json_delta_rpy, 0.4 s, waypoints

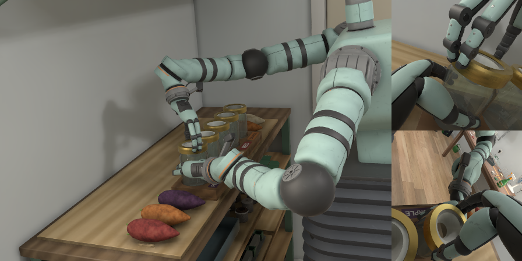R 439 183 144, -1 0 -100, -62 78 1, 73, tips 13 -4 104, 18 82 105, 4 82 106. L 437 187 74, 31 -86 -41, -94 -33 0, 71, tips 13 1 105, 17 -85 106, 3 -81 106. Base. Camera -17 1247 539, 37 -88 -30, -93 -36 -9

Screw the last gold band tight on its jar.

{"right": {"position": {"x": 0.4, "y": -0.8, "z": -2.1}, "rotation": {"roll": -0.1, "pitch": -0.5, "yaw": 1.0}, "grip": 0.71, "thumb": {"thumb_x": 0.2, "thumb_y": 18.6, "thumb_z": 0.9}, "index": {"index_x": -1.0, "index_y": -9.3, "index_z": 0.9}, "middle": {"middle_x": -0.2, "middle_y": -3.7, "middle_z": -0.2}}, "left": {"position": {"x": 0.3, "y": -0.9, "z": -0.5}, "grip": 0.69, "thumb": {"thumb_x": 0.7, "thumb_y": -21.6, "thumb_z": -0.3}, "index": {"index_x": 0.0, "index_y": 8.9, "index_z": 2.2}, "middle": {"middle_x": 0.1, "middle_y": 9.1, "middle_z": 0.3}}, "base": {"forward": 0.0, "left": 0.1, "turn_left": 0.0}}
